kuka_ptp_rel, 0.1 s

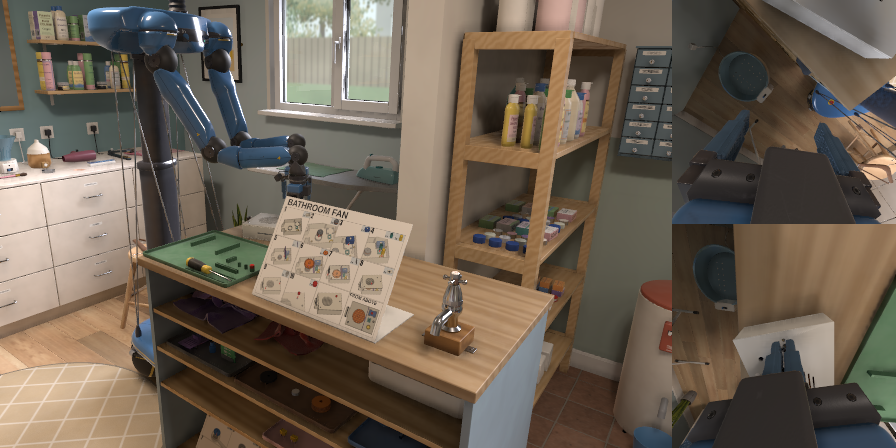R joints -6 24 71 0 -96 9, 581 -166 93, 0 0 -100, -6 -100 0, 7. L joints -21 15 87 0 -102 -59, 499 54 104, 0 -1 -100, -99 -17 0, 94. Torso joints 833. Base. Camera 1185 -1917 639, -24 92 -30, 97 26 2

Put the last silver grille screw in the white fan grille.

R: PTP_REL {A1 0.03, A2 0.10, A3 -0.96, A4 0.02, A5 0.85, A6 -0.03}
R: GRIP(0.3)
L: PTP_REL {A1 -0.03, A2 0.04, A3 -0.06, A4 -0.01, A5 0.01, A6 0.03}
